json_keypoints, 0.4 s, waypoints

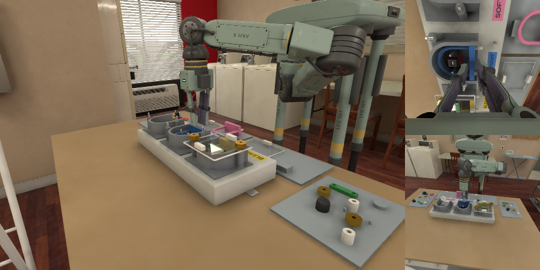R 679 -43 115, 1 0 -100, -100 6 -1, 20. Base. Camera 1073 501 309, -56 -75 -34, -79 61 -3
{"arm": {"points": [677.8, -42.4, 234.8, 698.7, -43.9, 115.0, 658.5, -41.4, 114.7]}, "base": [0.0, 0.0, 0.000]}

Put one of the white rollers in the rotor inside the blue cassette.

{"arm": {"points": [667.1, 28.0, 264.8, 690.9, 25.2, 144.9, 644.0, 30.9, 144.8]}, "base": [-0.1, 0.0, 0.000]}
